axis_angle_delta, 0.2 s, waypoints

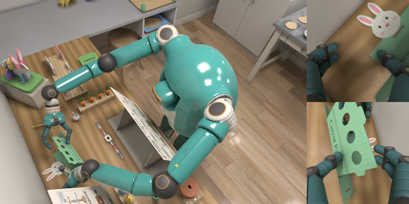R 654 -16 905, 14 71 -70, 96 8 27, 60, tips 0 -39 146, 12 38 146, -12 38 146. L 669 144 826, 55 -22 -81, -57 -80 -17, 75, tips 0 47 146, 12 -45 147, -12 -45 147. Base. Camera 496 543 1899, -28 -51 -81, -92 38 7

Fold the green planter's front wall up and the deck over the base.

right position: 0.8 0.2 0.1; rotation: -0.02 0.71 -0.71 0.7; gripper: 5.9; thumb: 0.0 0.1 0.0; index: 0.0 0.0 0.0; middle: 0.0 0.0 0.0
left position: 0.0 0.1 -0.5; rotation: 0.99 -0.15 -0.05 0.9; gripper: 7.6; thumb: 0.0 0.1 0.1; index: 0.0 0.0 0.0; middle: 0.0 0.0 0.0
base: 0.0 0.0 0.0
